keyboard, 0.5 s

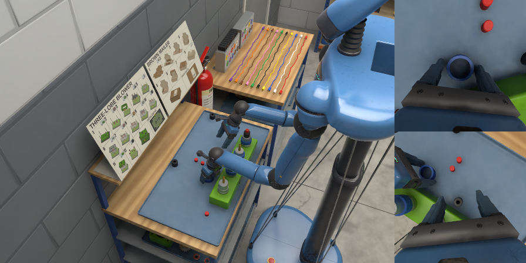R 107 1429 1331, -41 91 -13, -30 0 95, 72. L 35 1535 1180, -15 97 19, 78 0 63, 76. Base. Camera 1557, -1 71 70, 100 2 0

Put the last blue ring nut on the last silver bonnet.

L> d1 x25
